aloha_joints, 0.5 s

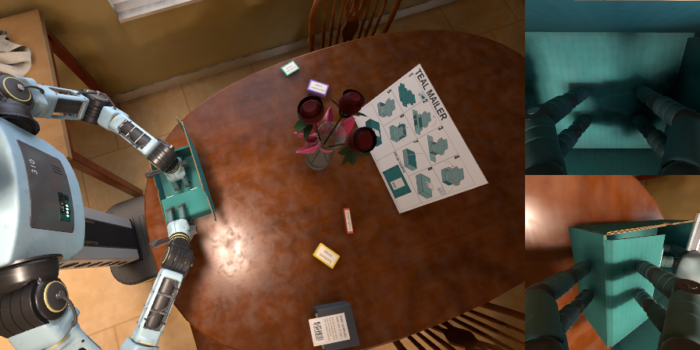R joints 5 58 -42 126 70 -52 -48, 313 -88 825, 5 65 -76, -1 76 65, 49, tips 18 -31 131, 19 34 132, -19 33 132, -19 -31 131. L joints 18 23 -55 109 28 -99 -32, 338 68 762, 0 0 -100, 1 100 0, 50, tips 19 33 131, 19 -33 131, -19 -33 131, -19 33 131. Torso joints 713. Base. Camera 511 -301 1825, 10 25 -96, 94 -34 1
[0.310, 0.394, -0.956, 1.894, 0.484, -1.735, -0.565, 0.45, 0.019, 0.033, 0.131, 0.019, -0.033, 0.131, -0.019, -0.033, 0.131, -0.019, 0.033, 0.131, 0.081, 1.006, -0.737, 2.201, 1.224, -0.913, -0.832, 0.44, 0.018, -0.031, 0.131, 0.019, 0.034, 0.132, -0.019, 0.033, 0.132, -0.019, -0.031, 0.131, 0.713, 0.000, 0.000, 0.000]

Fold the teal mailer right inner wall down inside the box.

[0.302, 0.397, -0.959, 1.876, 0.479, -1.707, -0.570, 0.47, 0.019, 0.032, 0.131, 0.019, -0.037, 0.132, -0.019, -0.031, 0.131, -0.019, 0.031, 0.131, 0.205, 0.739, -0.999, 2.303, 0.415, -1.420, -0.360, 0.40, 0.018, -0.030, 0.131, 0.019, 0.030, 0.131, -0.019, 0.030, 0.131, -0.019, -0.030, 0.131, 0.712, 0.000, 0.000, 0.000]
